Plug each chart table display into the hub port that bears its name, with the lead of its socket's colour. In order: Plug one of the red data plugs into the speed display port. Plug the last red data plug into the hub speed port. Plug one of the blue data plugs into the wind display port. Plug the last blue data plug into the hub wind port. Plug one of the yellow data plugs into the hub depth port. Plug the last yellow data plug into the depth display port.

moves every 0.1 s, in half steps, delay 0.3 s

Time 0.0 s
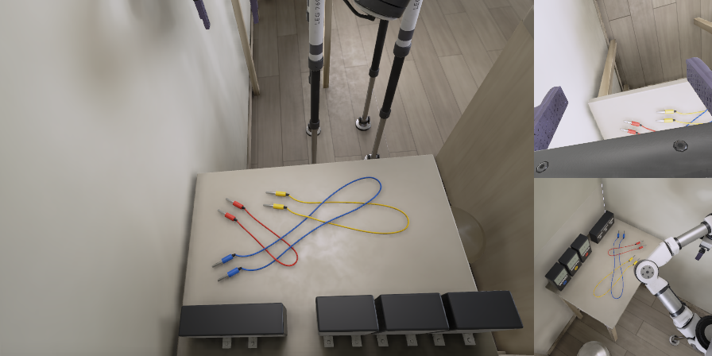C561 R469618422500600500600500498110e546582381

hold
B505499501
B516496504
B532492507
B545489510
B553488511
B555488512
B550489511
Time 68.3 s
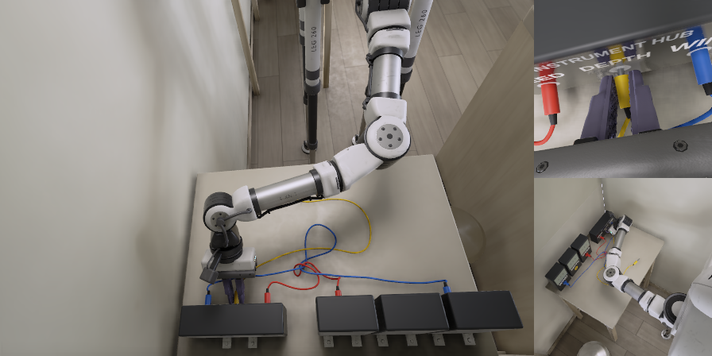C561 R462689273499579438400500501013e548641340

R501498498498500499510
hold
hold
R499500502498500499500
R498504513
R499506524498500499500
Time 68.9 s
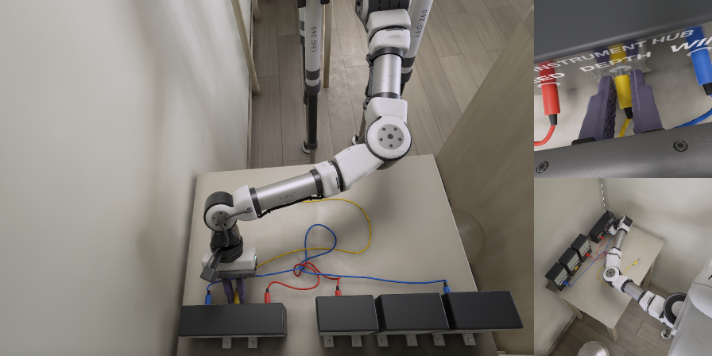C561 R462688273499578438400500501022e548641341

R498508530496498500500
R500508531496498500500
R500508522
R500504513
hold
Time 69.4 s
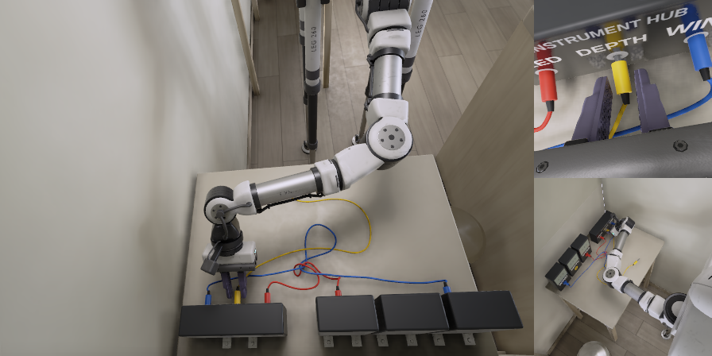C561 R462689277500577436400500500023e549642341

hold
R500500500500500500478
hold
hold
hold
hold
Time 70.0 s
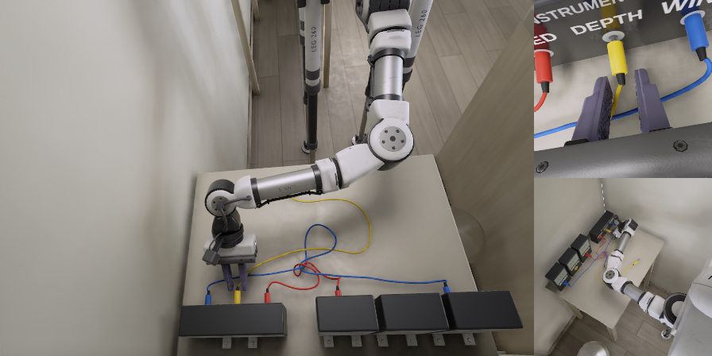C561 R462690281500576435400500500023e550643341

hold
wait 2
R498502490
R498502481
R497502474
R499502466
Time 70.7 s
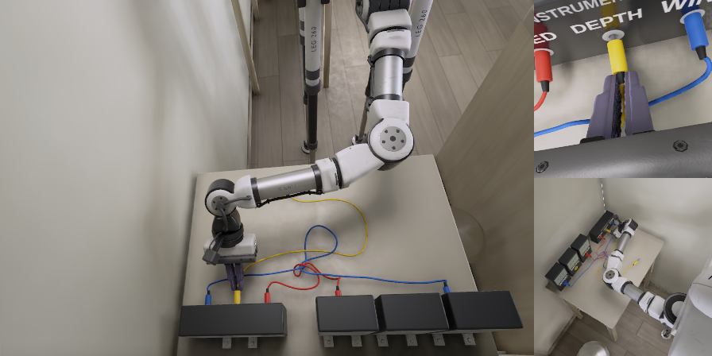C561 R462690281500576435400500500006e550643341

R499502462
R499502457
R498502454
R498502454
hold
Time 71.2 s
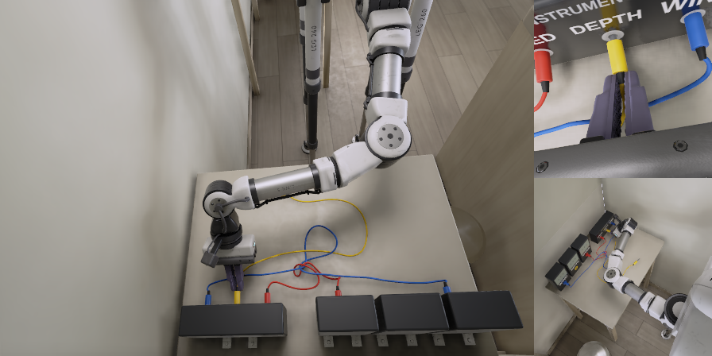C561 R462690281502578438400501499006e548643341

hold
R498502468
R499504479
R499504488
R498504495
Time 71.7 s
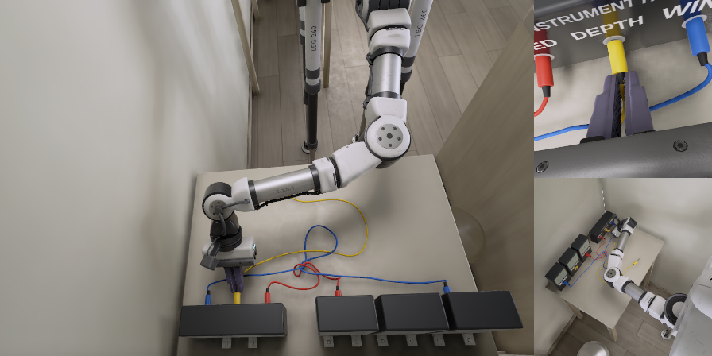C561 R462690280502578438400502499006e548642341

R499504497
hold
hold
R498504490502500501500
R498504486
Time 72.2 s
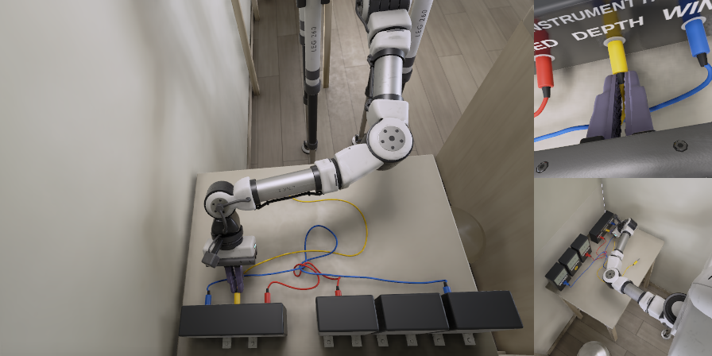C561 R462690279500576435400500500006e549643341

R499504479
R498504472
R498504468
R498504463
R498504461
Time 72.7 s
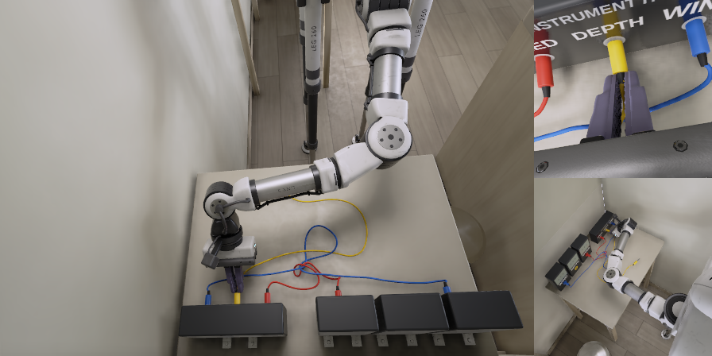C561 R462690280501577437400501499006e549643341

R498504459
R498504459494502504500
hold
hold
R499504457487502504500
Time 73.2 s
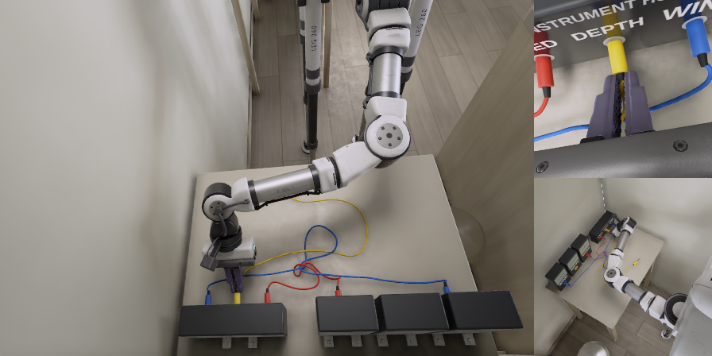C561 R462690280501579439400501499006e548642341

R501502458484502505500
R503504459
R505504460489500504500
hold
hold
